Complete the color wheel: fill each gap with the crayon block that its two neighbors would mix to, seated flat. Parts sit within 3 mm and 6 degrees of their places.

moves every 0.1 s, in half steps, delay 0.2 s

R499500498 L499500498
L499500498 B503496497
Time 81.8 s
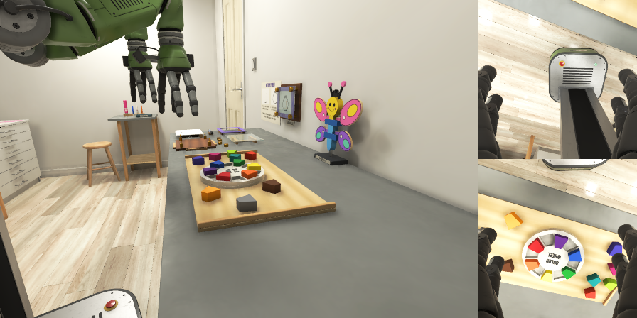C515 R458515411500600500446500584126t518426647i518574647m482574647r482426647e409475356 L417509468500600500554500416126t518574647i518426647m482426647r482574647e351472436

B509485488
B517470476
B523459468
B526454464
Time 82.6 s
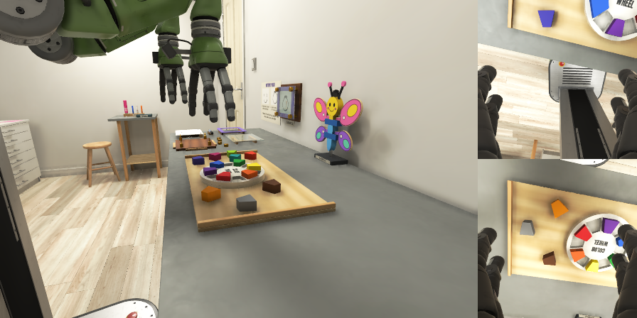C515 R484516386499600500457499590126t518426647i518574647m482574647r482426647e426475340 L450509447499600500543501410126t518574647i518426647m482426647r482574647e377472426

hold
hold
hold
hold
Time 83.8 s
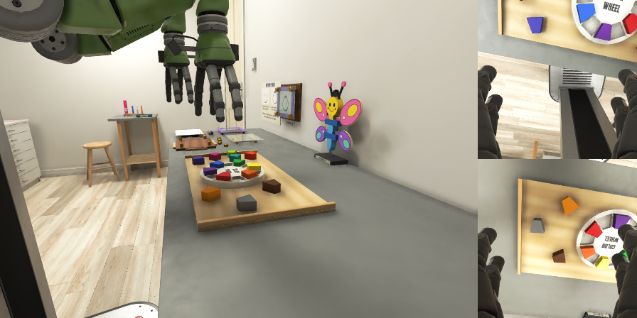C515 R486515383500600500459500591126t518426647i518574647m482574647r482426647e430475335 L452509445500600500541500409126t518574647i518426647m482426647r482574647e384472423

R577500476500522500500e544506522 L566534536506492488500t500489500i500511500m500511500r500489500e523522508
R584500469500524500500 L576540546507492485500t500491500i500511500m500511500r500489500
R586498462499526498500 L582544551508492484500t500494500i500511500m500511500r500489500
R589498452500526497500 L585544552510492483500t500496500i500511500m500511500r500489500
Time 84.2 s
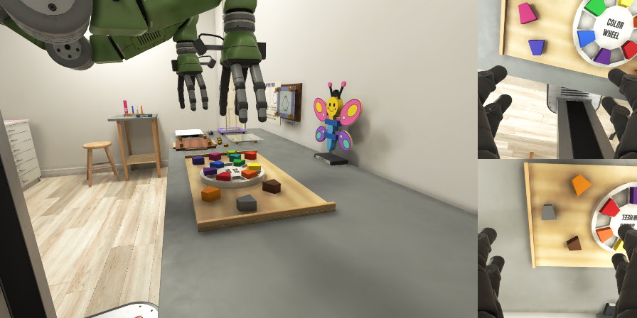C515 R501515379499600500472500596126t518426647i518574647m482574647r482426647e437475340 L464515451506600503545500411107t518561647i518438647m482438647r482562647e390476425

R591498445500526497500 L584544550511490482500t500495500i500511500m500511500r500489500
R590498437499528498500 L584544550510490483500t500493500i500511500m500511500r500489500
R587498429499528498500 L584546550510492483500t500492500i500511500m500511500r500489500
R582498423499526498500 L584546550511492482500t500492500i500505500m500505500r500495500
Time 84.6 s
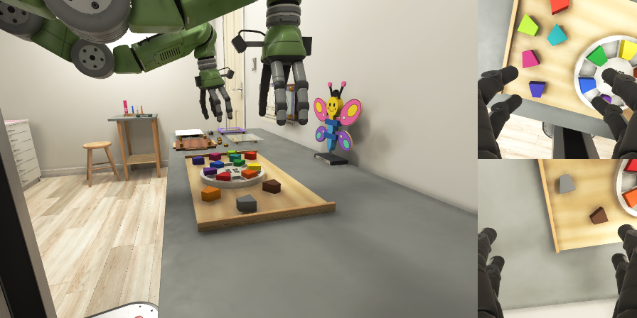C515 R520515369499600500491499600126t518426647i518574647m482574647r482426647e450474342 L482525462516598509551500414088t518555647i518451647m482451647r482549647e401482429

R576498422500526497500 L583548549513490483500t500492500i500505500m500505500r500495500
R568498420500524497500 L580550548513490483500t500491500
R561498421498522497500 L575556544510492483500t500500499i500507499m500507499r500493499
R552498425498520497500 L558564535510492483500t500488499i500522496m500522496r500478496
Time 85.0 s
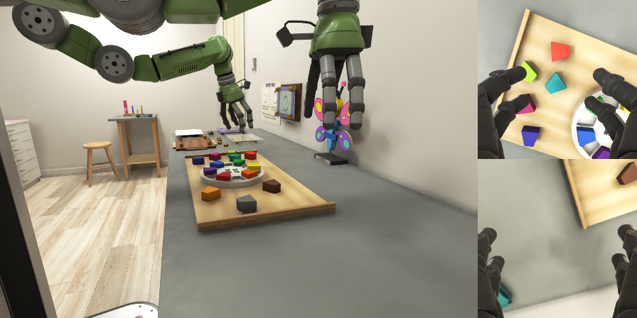C515 R537515353499600501511499599126t518426647i518574647m482574647r482426647e463472341 L500535473525595517556500417070t518545647i518459647m482459647r482541647e412485434

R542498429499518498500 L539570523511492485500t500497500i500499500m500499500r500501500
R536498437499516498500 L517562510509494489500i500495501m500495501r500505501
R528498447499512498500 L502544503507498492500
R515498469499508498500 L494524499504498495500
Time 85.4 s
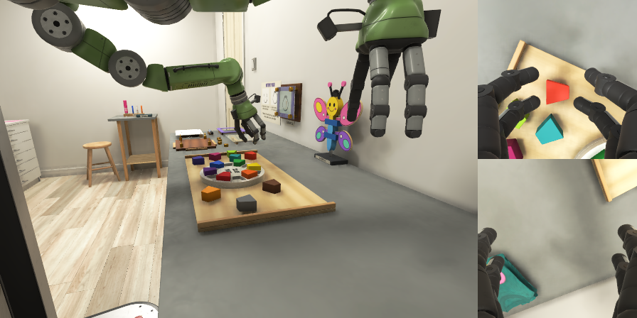C515 R548515337499600501524500597126t518426647i518574647m482574647r482426647e472470336 L512549480532591525561500421051t518537647i518470646m482470646r482530646e419488436

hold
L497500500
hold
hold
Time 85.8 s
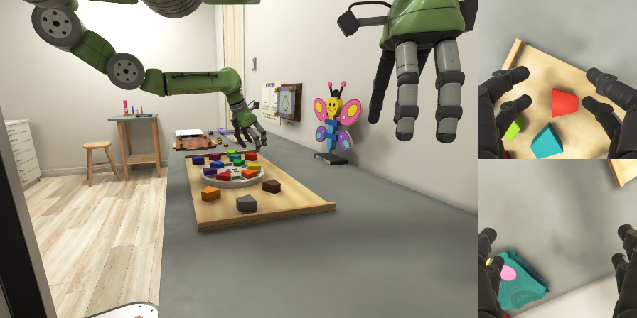C515 R551515332499600500529500596126t518426647i518574647m482574647r482426647e476468333 L512553480534590527562500422061t518539647i518462647m482462647r482538647e418490436

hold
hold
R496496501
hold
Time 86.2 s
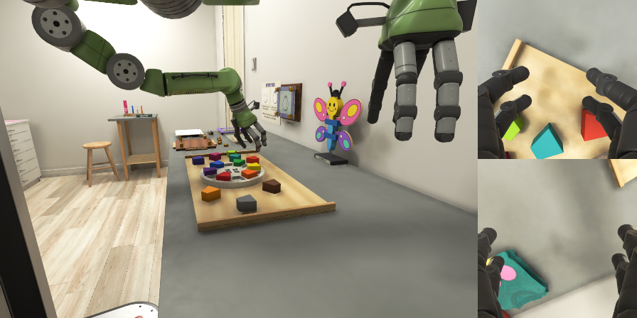C515 R551515332500600500529500596126t518426647i518574647m482574647r482426647e476469333 L512553480534590527562500422061t518539647i518461647m482461647r482539647e418490436

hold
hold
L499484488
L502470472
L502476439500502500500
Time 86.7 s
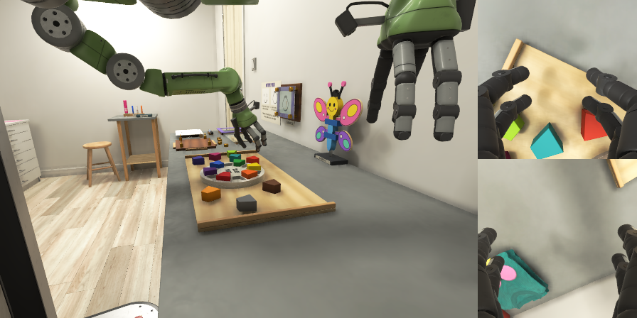C515 R551515332500600500529500596126t518426647i518574647m482574647r482426647e476469333 L512553480535590527562500422061t518539647i518461647m482461647r482539647e418490436

L505494415500504500500
L503514426
L501526454500502500500
L500522480
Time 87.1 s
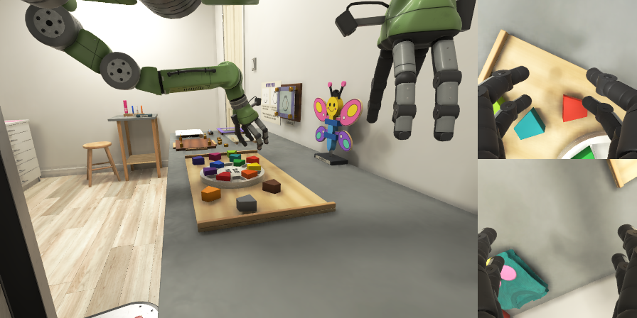C515 R551515332500600500529500596126t518426647i518574647m482574647r482426647e476469333 L513550468535590527561500421061t518539647i518461647m482461647r482539647e416490432

hold
L498500501
hold
hold
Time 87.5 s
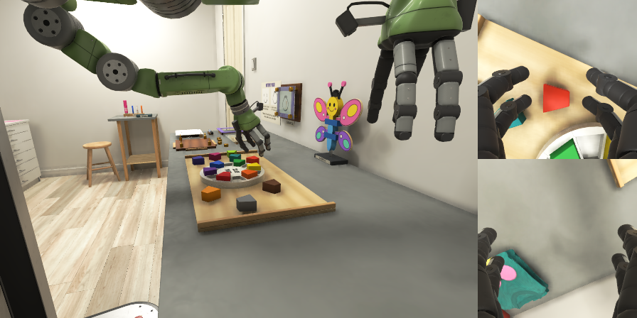C515 R551515332500600500529500596126t518426647i518574647m482574647r482426647e476469333 L513553462535590527560500420061t518539647i518461647m482461647r482539647e416491430

hold
hold
L496498501
Le503514500
hold
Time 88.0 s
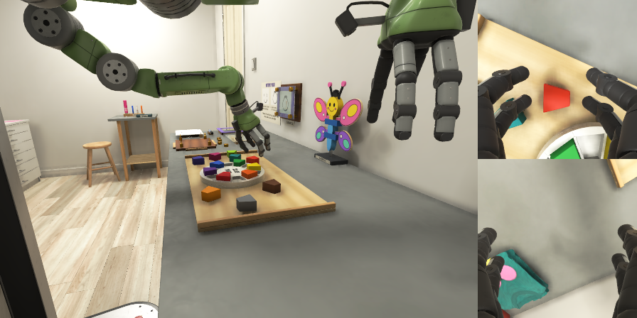C515 R551515332500600500529500596126t518426647i518574647m482574647r482426647e476469333 L513553462535590526560500420061t518539647i518461647m482461647r482539647e416491430

hold
hold
L498512501t500494500i500506500m500506500r500494500
L501526502t500489500i500511500m500511500r500489500
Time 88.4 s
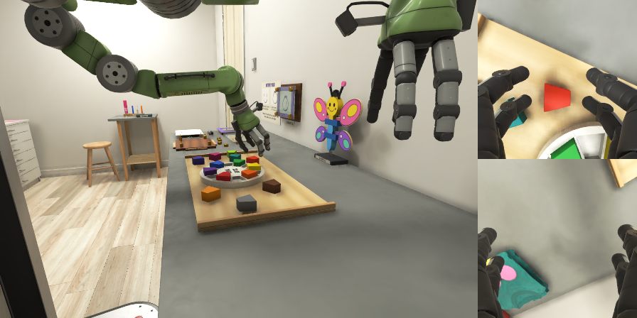C515 R551515332500600500529500596126t518426647i518574647m482574647r482426647e476469333 L513553462535590526560500420061t518539647i518461647m482461647r482539647e415492430

L498530501t500488500i500512500m500512500r500488500
L498522501t500488500i500512500m500512500r500488500
L497512500t500496499i500506499m500506499r500494499
L497504500t500498500i500502500m500502500r500498500
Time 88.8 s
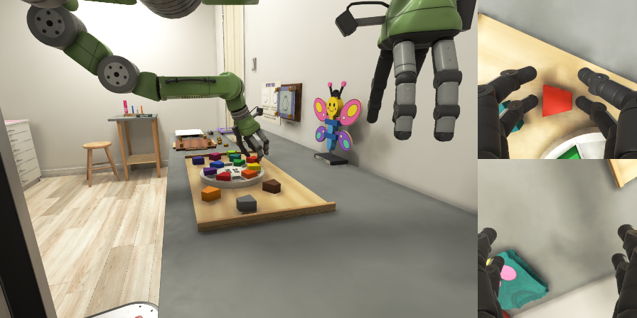C515 R551515332500600500529500596126t518426647i518574647m482574647r482426647e476469333 L513558463535590526560500420041t518528647i518471647m482471647r482529647e416492430

Lt500498499i500503499m500503499r500497499
Lt500492498i500510497m500511497r500489497
Lt500487496i500517494m500519494r500481494
Lt500487496i500519494m500522493r500478493
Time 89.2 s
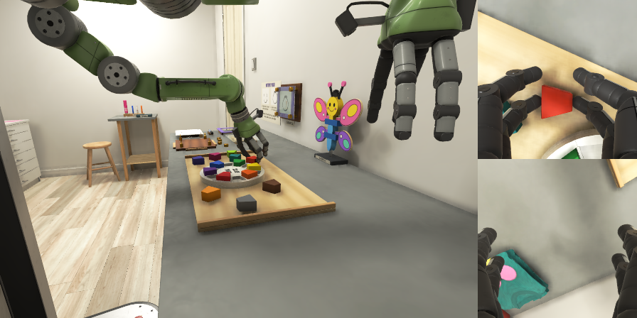C515 R551515332500600500529500596126t518426647i518574647m482574647r482426647e476469333 L513559462535590526560500420031t518523646i518476646m482475647r482525647e416493430

L498494501t500493498i500511497m500519494r500481494
L497476500t500509503i500488504m500502500r500498500
L498456497500504500500
L496452488501528502500m500503500r500497500
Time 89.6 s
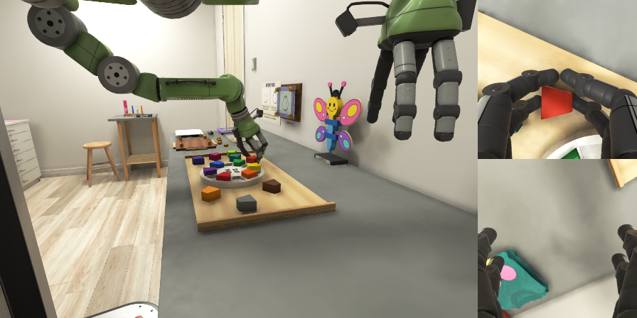C515 R551515332500600500529500596126t518426647i518574647m482574647r482426647e476469333 L513559462535590526560500420000t518510643i518494641m482476646r482524646e416493430

L495458479501554502500i500494502m500504500e480504503
L492468469503572500500m500505500r500495500e477508502
L492476462503578500500m500506499e481506501
L488486457503580500500r500494499e487502502
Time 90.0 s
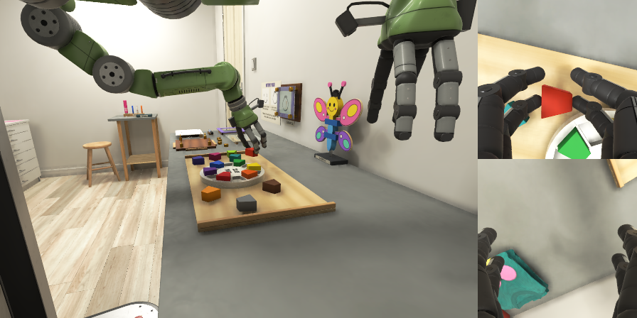C515 R551515332500600500529500596126t518426647i518574647m482574647r482426647e476469333 L513550459540590517538501407027t518521646i518478646m482475647r482525647e413492430

L489490454503580500500m500506498e494502505
Re503498500 L487494455502580499500m500507498r500493498e502502506
L486498453502580499500r500492498
L484498455502580499500m500507498r500492497
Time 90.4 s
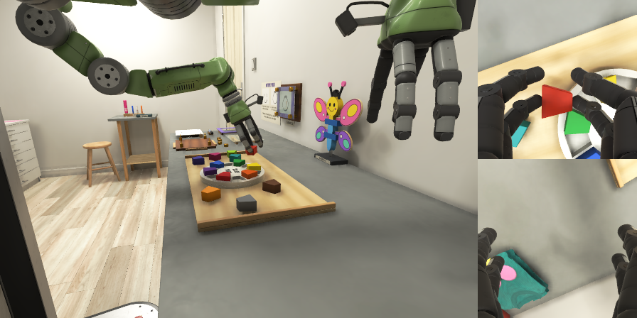C515 R551515332500600500529500596126t518426647i518574647m482574647r482426647e476469333 L511547449544590495482504402028t518522646i518478647m482476647r482525648e409493430

L481498454502580499500m500508497r500492497
L481500454502582499500r500491497
L483500456502582499500m500509497
L481500457502580499500
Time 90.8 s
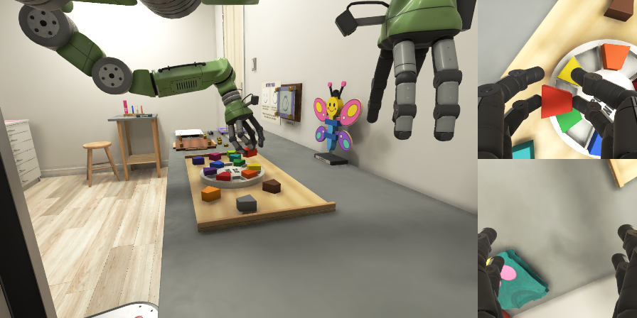C515 R551515332500600500529500596126t518426647i518574647m482574647r482426647e476469333 L507547439535590474431506428028t518522646i518478647m482476647r482524647e411493431

L481500457500580497500m500510498r500490497
L479498458500580497500
L480498460500580497500r500489497
L480498460499580498500m500511497
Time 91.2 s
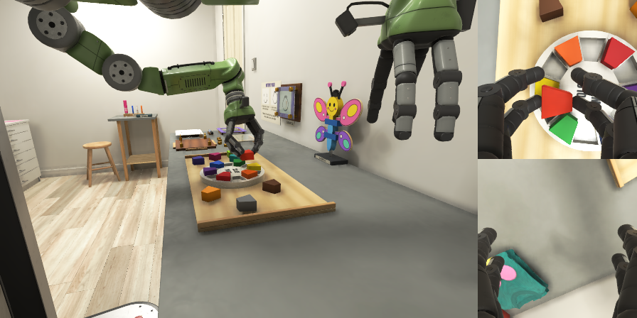C515 R551515332500600500529500596126t518426647i518574647m482574647r482426647e476469333 L503547429517590459403508478028t518522646i518478647m482476647r482524647e417491433

L480500463499580498500r500489497
L481500464499580498500m500512497r500488497
L481500464498580497500
L484500465498578497500m500513497
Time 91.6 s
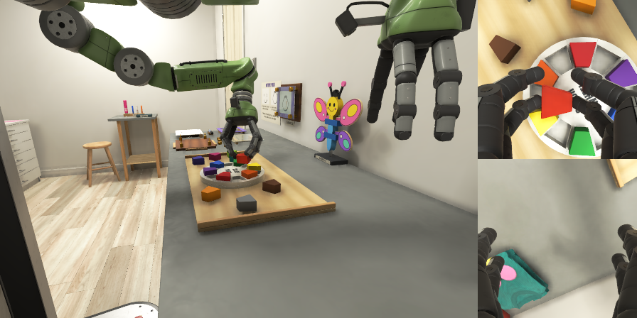C515 R551515332500600500529500596126t518426647i518574647m482574647r482426647e476469333 L499547421493590456407510535028t518522646i518478647m482476647r482524647e426487433

L484500465499578498500m500513496
L485502466497576500500r500487496
L485504469497572500500m500514496
L489506478497558500500r500486496
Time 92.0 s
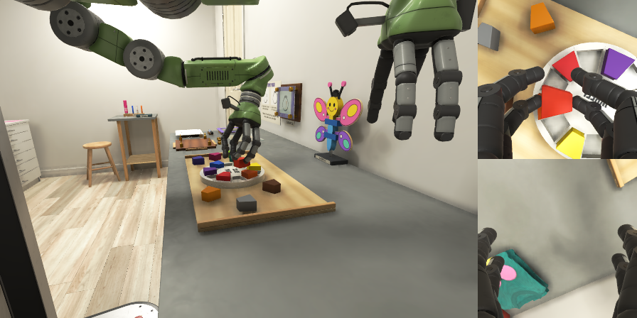C515 R551515332500600500529500596126t518426647i518574647m482574647r482426647e476469333 L495548413471589465441512580028t518522646i518478647m482476647r482524647e435483429

L492506489499540498500
L494504495499520498500m500514496r500485496
Lm500515496
Lm500515495
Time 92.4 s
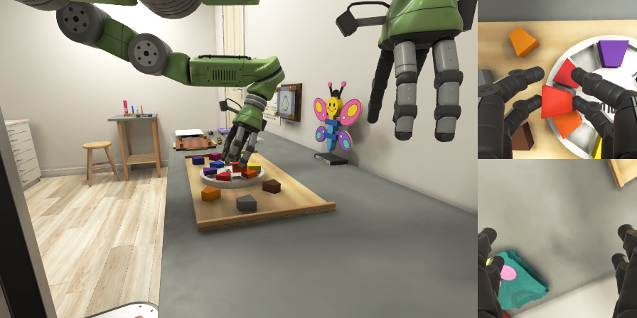C515 R551515332500600500529500596126t518426647i518574647m482574647r482426647e476469333 L493549410460589477475514596028t518522646i518478647m482476647r482524647e441481424

Lr500484495
L498500501m500516495
L498516501
L497530500501500502500r500483495
L495528504m500517495
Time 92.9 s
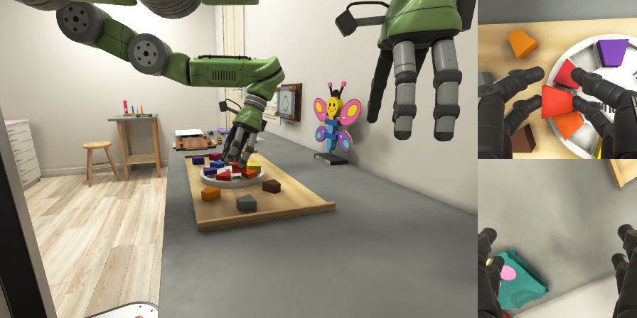C515 R551515332500600500529500596126t518426647i518574647m482574647r482426647e476469333 L493549409460589477476514596028t518522646i518478647m482476647r482524647e441481424

L496516505
L494506512r500482494
L492502513m500517494
L495500511m500518494
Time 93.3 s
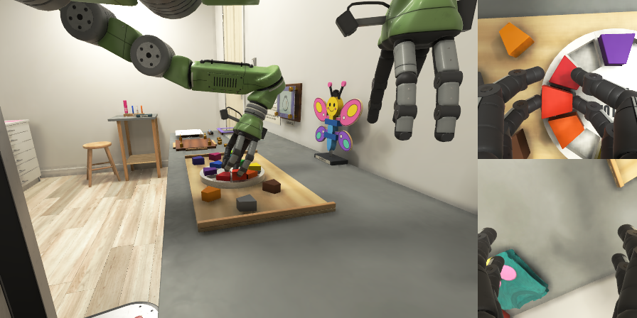C515 R551515332500600500529500596126t518426647i518574647m482574647r482426647e476469333 L493555410459589477476513596028t518522646i518478647m482476647r482524647e443482424

L498500504504500499500r500482494
L499504496517500503500r500481494
L499508491526500505500m500519494
L497506492521500505500
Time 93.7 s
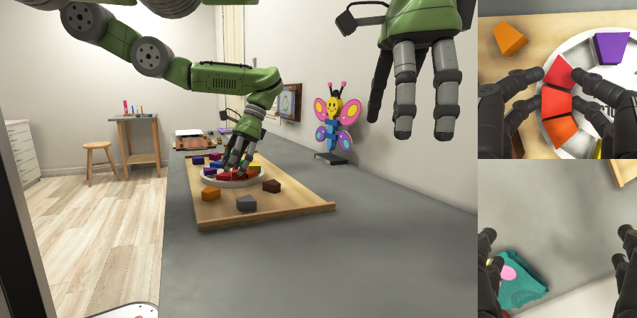C515 R551515332500600500529500596126t518426647i518574647m482574647r482426647e475469333 L493555412460589478476513596028t518522646i518478647m482476647r482524647e442483424

L498500497r500481494
Lm500520493
hold
Lt500503500i500497500m500518493r500483494
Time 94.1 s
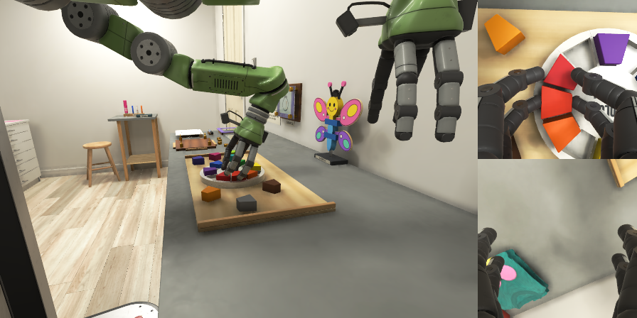C515 R551515332500600500529500596126t518426647i518574647m482574647r482426647e476469333 L493557410457590490475499597028t518522646i518478647m482476647r482523647e445481421

L497500500t500509501i500491500m500512495r500489496
Lt500514500i500486500m500504496r500497496
Lt500514500i500485500m500499497r500502497
L497498500i500490500m500496498r500504498
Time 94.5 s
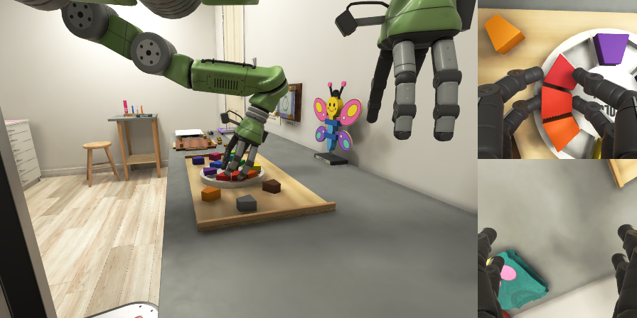C515 R551515332500600500529500596126t518426647i518574647m482574647r482426647e476469333 L493557411457590490475499597033t518525646i518476647m482476646r482524647e445481421

Lm500494500r500507500
Lm500491501r500508501
Lm500490502r500510502
Lm500491502r500508502
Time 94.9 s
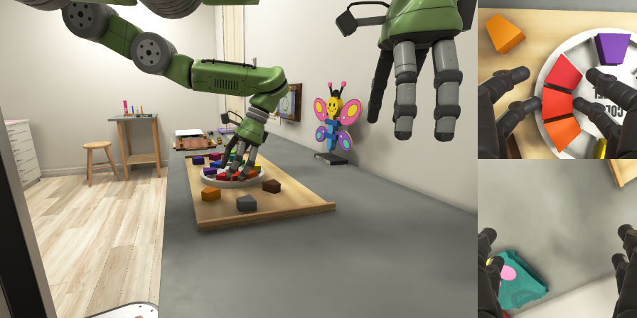C515 R551515332500600500529500596126t518426647i518574647m482574647r482426647e476469333 L493557410457590490475499597060t518538646i518462647m482473644r482528644e445481421

Lr500506501
hold
hold
L495478504500502500500
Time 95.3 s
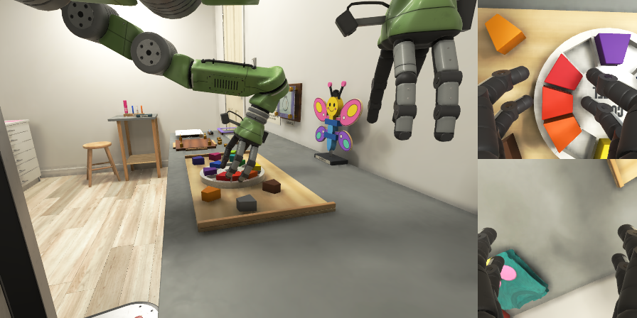C515 R551515332500600500529500596126t518426647i518574647m482574647r482426647e476469333 L493557410457590490475499597061t518538646i518462647m482462646r482538646e445481421

L492458513500506500500e491498504
L482454550500522500500e483502515
Re504508499 L469466590498540501500e477504522
L461480616498550501500
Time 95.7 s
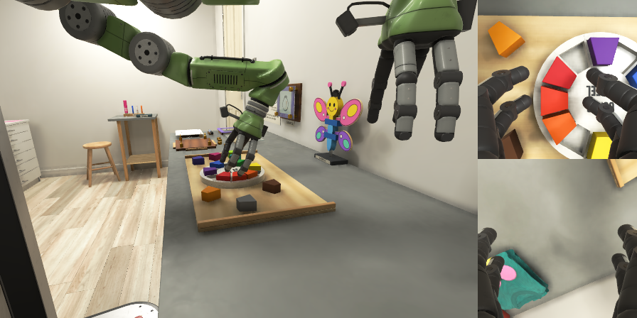C515 R551515332500600500529500596126t518426647i518574647m482574647r482426647e476469333 L492552412457590491479499598061t518538646i518461647m482462646r482539646e443481421

L458492625500554500500
L457498628501556502500
L457500631501556502500
L457500631501556502500
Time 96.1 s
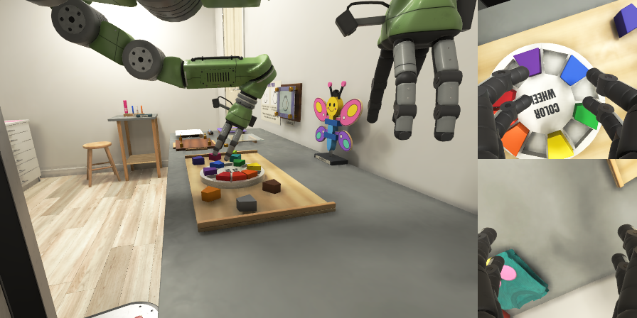C515 R551515332500600500529500596126t518426647i518574647m482574647r482426647e476470333 L485548436457590506514500599061t518539646i518461647m482462646r482539646e436484427

L457500628503556500500
L459506624503556500500
L462512614503552500500
L472518587503540500500
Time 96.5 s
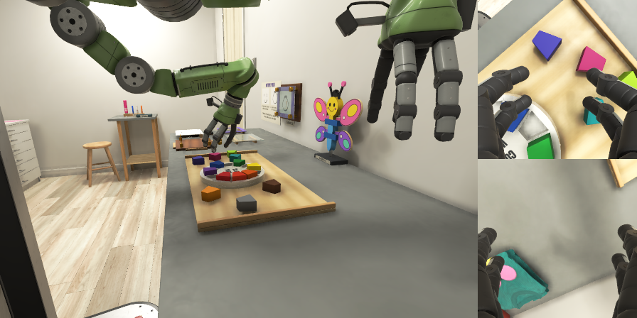C515 R551515332500600500529500596126t518426647i518574647m482574647r482426647e476470333 L477548464463590522551500586061t518539646i518461647m482462646r482539646e427493432

L483522555502528499500
L492516526502516499500
hold
L498500501
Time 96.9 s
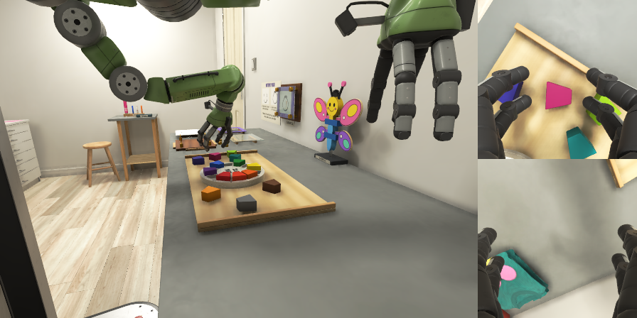C515 R551515332500600500529500596126t518426647i518574647m482574647r482426647e476470333 L473553480469590531571500570061t518539646i518461647m482462646r482539646e419498435

Le506478501
hold
hold
L497514500t500497500i500503500m500503500r500497500
L497530500500502500500t500492500i500508500m500508500r500492500
